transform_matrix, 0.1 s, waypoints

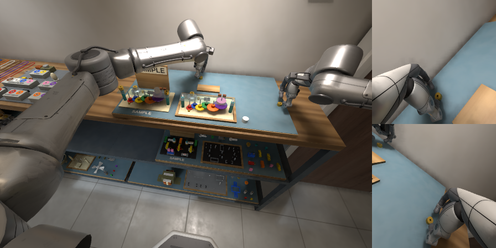R 676 -293 907, 0 0 -100, 100 0 0, 16, tips 16 28 122, 17 74 124, 7 47 80, -11 44 72. L 830 51 907, 0 1 -100, -96 26 1, 16, tips 16 -28 122, 18 -73 123, 7 -47 80, -11 -43 71. Base. Camera 136 11 1297, 67 11 -74, 16 -99 0
right matrix: 0.001 1.000 -0.002 0.676 1.000 -0.001 0.000 -0.293 0.000 -0.002 -1.000 0.907; gripper: 0.016; thumb: 0.016 0.028 0.122; index: 0.017 0.074 0.124; middle: 0.007 0.047 0.080; ring: -0.011 0.044 0.072
left matrix: -0.264 -0.964 -0.004 0.830 -0.964 0.264 0.005 0.051 -0.004 0.006 -1.000 0.907; gripper: 0.016; thumb: 0.016 -0.028 0.122; index: 0.018 -0.073 0.123; middle: 0.007 -0.047 0.080; ring: -0.011 -0.043 0.071
base: 0.000 0.000 0.000

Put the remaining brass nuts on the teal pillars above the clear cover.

right matrix: 0.001 1.000 -0.001 0.675 1.000 -0.001 0.002 -0.293 0.002 -0.001 -1.000 0.885
left matrix: -0.257 -0.967 0.000 0.830 -0.967 0.257 0.004 0.050 -0.003 0.001 -1.000 0.884; thumb: 0.017 -0.028 0.122; middle: 0.006 -0.047 0.081; ring: -0.011 -0.043 0.072
